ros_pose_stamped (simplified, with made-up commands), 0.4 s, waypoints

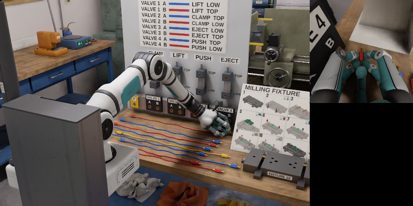R 777 -214 13, 21 -73 -64, -71 34 -62, 21, tips 0 -25 147, 23 -7 147, 7 8 145, 12 -17 93, -9 -4 145. Base. Camera -719 -664 799, 81 45 -38, 47 -88 -3
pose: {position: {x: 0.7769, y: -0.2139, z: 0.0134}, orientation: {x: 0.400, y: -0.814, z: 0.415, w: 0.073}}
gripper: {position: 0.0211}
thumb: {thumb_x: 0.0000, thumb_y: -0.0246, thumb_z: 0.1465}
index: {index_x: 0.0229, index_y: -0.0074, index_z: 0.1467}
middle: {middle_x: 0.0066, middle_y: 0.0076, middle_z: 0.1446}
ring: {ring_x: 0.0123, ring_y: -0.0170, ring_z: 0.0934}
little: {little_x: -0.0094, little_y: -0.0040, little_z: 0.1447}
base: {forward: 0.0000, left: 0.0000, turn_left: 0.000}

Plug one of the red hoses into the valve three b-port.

pose: {position: {x: 0.7773, y: -0.2142, z: 0.0169}, orientation: {x: 0.400, y: -0.814, z: 0.415, w: 0.073}}
gripper: {position: 0.0063}
thumb: {thumb_x: 0.0000, thumb_y: -0.0247, thumb_z: 0.1466}
index: {index_x: 0.0228, index_y: -0.0076, index_z: 0.1461}
middle: {middle_x: -0.0015, middle_y: 0.0001, middle_z: 0.1382}
ring: {ring_x: 0.0120, ring_y: -0.0167, ring_z: 0.0940}
little: {little_x: 0.0000, little_y: 0.0036, little_z: 0.1377}
base: {forward: 0.0001, left: 0.0001, turn_left: 0.000}
